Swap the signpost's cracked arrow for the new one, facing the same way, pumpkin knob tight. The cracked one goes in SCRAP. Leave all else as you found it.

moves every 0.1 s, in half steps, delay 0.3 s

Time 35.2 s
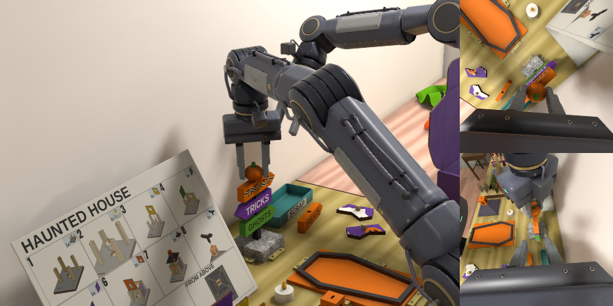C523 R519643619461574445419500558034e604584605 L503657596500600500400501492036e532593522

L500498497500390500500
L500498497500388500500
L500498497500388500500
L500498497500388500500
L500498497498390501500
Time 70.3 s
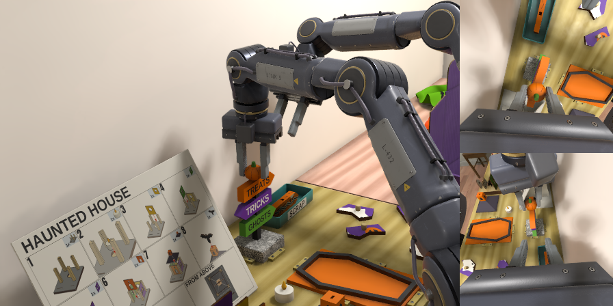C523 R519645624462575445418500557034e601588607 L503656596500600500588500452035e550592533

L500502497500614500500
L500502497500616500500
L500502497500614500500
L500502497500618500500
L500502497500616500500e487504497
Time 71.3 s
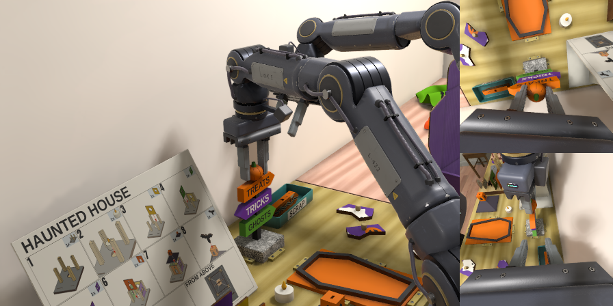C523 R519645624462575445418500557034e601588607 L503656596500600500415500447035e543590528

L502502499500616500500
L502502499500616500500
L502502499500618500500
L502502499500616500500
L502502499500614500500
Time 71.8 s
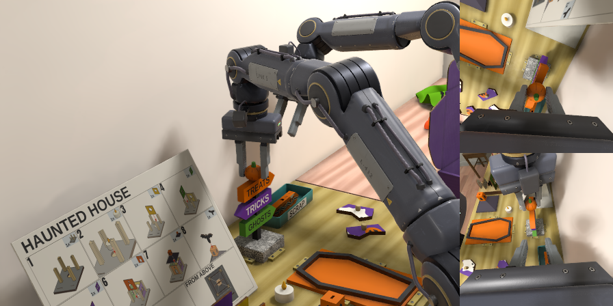C523 R519645624462575445418500557034e601588607 L503656596500600500411500545035e538591526

L502502499500614500500
L502502499500616500500
L500502497500616500500
L500502497500618500500e489508499
L502502496500612500500
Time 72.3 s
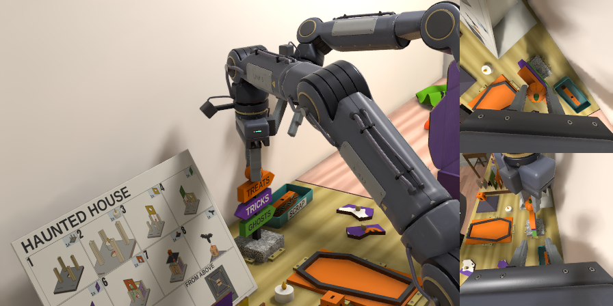C523 R519645624462575445418500557034e601588607 L503656596500600500493500600035e534592524

L502502496500580500500
L502502496499550498500
L502502496499530498500
L502502496500526500500
L500502497500526500500
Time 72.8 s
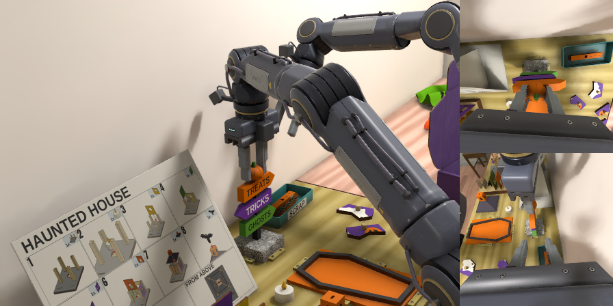C523 R519645624462575445418501557034e601588607 L503656596499600500570500572035e532592522

L502502496500528500500
L502504496500528500500e479514496
L503504497499528498500e458532490
L502502496499522498500e450540489
L500502497500512500500
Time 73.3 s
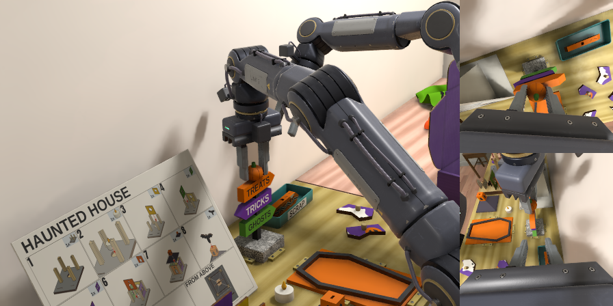C523 R519645624462575445418500557034e601588607 L503656596500600500586500552035e531593522

hold
hold
hold
L500502497500500500515
hold
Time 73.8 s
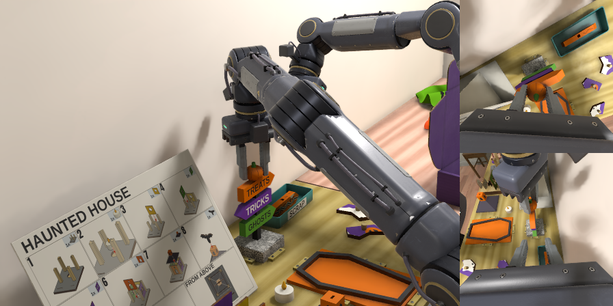C523 R519645624462575445418500557034e601588607 L503656596500600500593500538035e523598520

hold
hold
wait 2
L502498496500482500500
L502498496500440500500
L503498497500404500500
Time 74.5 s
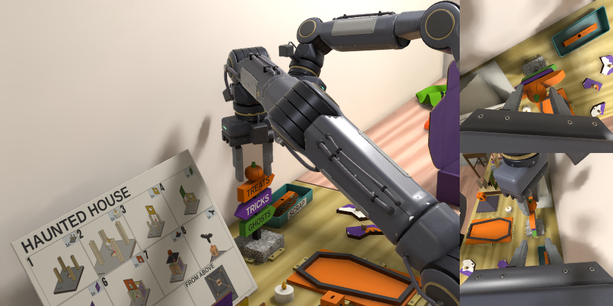C523 R519645624462575445418500557034e601588607 L502657596500600500593500538050e523598520

L500498497500388500500
L500498497501386502500
L500498497501384502500
L503498497500386500500
L500500497500384500500e505502506
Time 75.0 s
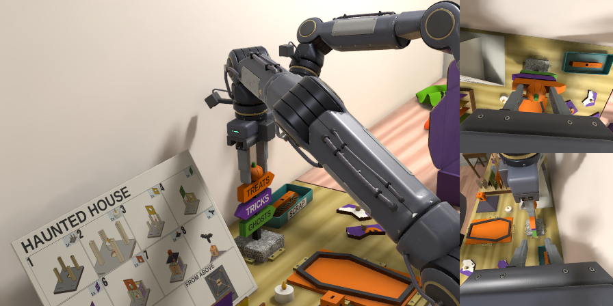C523 R519645624462575445418500557034e601588607 L503657596500600499556500583050e525597520

L500498497500384500500
L500498497500386500500
L502498496500386500500
L502498496500386500500
L500498497500384500500
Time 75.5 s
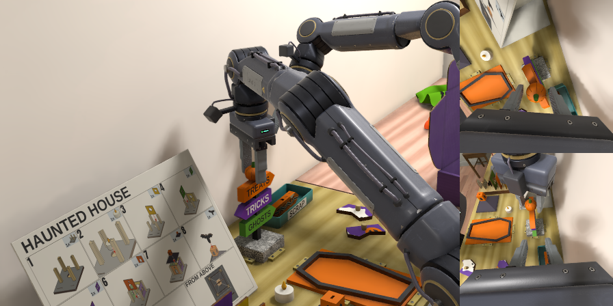C523 R519645624462575445418500557034e601588607 L503657596500600500448500585050e527595521

L500498497500386500500
L500498497500386500500
L500498497500386500500
L502498499501386502500
L500498497500384500500
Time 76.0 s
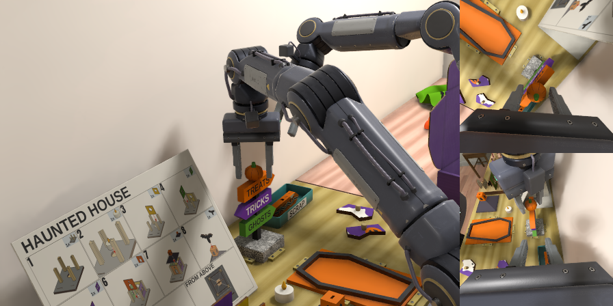C523 R519645624462575445418500557034e601588607 L503657596500600500400500498050e531593522

L502498496500386500500
L502500496500386500500
L500498497500384500500
L500498497500386500500
L500498497500384500500
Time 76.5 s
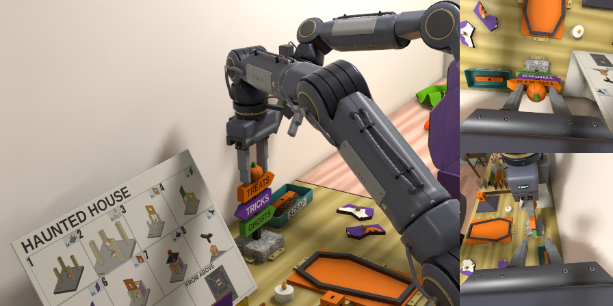C523 R519645624462575445418500557034e601588607 L503657596500600500442500419050e534592524

L500498497500388500500
L500498497500386500500
L502498496501384502500
L502498496501386502500
L502498496500388500500
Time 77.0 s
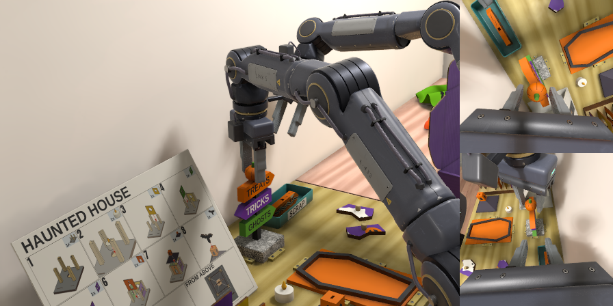C523 R519645624462575445418500557034e601588607 L503657596500600500550500413050e538591526

L500500497500386500500
L500498497500384500500
L500498497500402500500
L500500497500438500500
L503500497500468500500
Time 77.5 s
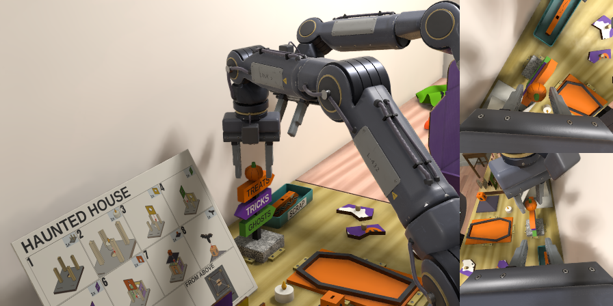C523 R519645624462575445418500557034e601588607 L503657596500600500599500489050e543590528

L502500496500482500500e509506508
L500498497500484500500e521510516
L500500497500484500500e529514523
L500498497500484500500e534520526
L501498494500484500500e534524529
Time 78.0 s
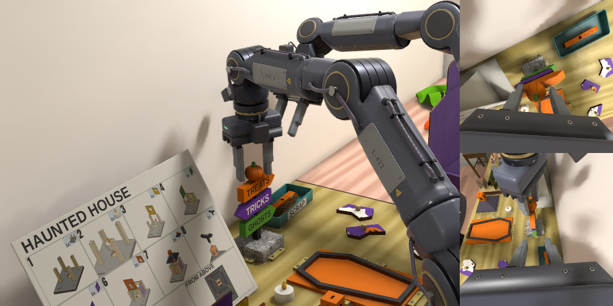C523 R519645624462575445418500557034e601588607 L503657596500600500590500543050e545591530

R500498497 L500498497500484500500e534528529
L500498497500482500500e534534529
L499500496500482500500e530540530
L499500496500482500500e526550533
L498500494500482500500e524568540
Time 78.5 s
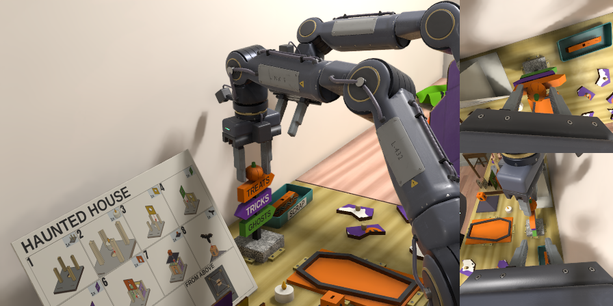C523 R519645624462575445418500557034e601588607 L503657596500600499583500556050e554595536

L500498497501484502500e520578541
L503496500e507558528
Le499524508
hold
hold
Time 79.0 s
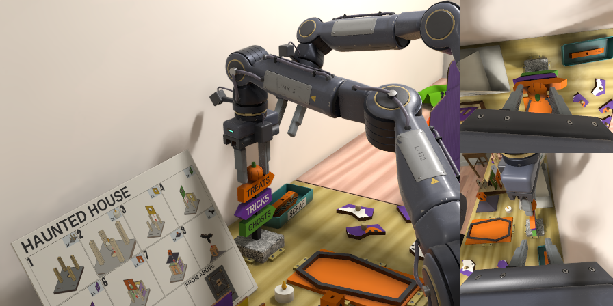C523 R519645624462575445418500557034e601588607 L503657595500600499573501568050e562610546

hold
L500498497
L500498497500500500478
hold
hold
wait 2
